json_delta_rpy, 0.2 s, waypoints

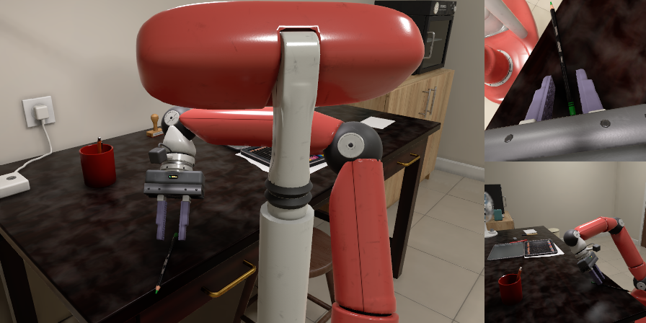R 256 322 28, -61 4 -79, 7 100 0, 30. Camera -387 211 435, 93 -3 -37, -3 -100 1

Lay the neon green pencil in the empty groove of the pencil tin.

{"arm": {"position": {"x": -3.8, "y": 0.2, "z": -15.1}, "rotation": {"roll": 0.2, "pitch": -0.2, "yaw": 0.0}}}
